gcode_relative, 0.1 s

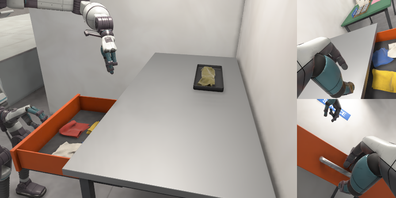R 410 -95 777, 82 2 -58, 58 0 82, 40, tips 21 28 153, 30 88 154, 6 89 154. L 715 107 1025, 11 -14 -98, -59 79 -18, 23, tips 21 -28 153, 23 -88 155, 9 -54 93. Base. Camera 1188 -982 1435, -22 87 -44, 97 24 0

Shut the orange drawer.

T1 G91 G1 X5.2 Y0.0 Z-2.5 A0.0 B0.0 C0.0 S39.9
T2 G91 G1 X0.0 Y0.0 Z0.0 A0.0 B0.0 C0.0 S23.0
